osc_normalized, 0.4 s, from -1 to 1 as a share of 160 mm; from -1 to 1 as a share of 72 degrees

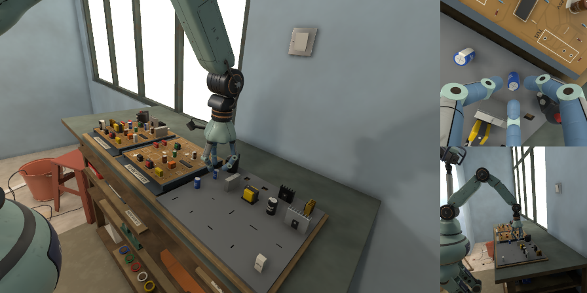R 492 -31 869, 0 0 -100, 100 -1 0, 32, tips 0 -24 146, 21 12 147, -21 12 146. Base. Camera 64 -404 1197, 69 59 -42, 68 -73 9

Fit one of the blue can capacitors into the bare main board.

[-0.001, -0.002, -0.087, 0.001, 0.000, 0.007, 0.61, 0.000, 0.006, 0.000, -0.017, -0.009, 0.000, 0.016, -0.009, 0.000, 0.000, 0.000, 0.000]
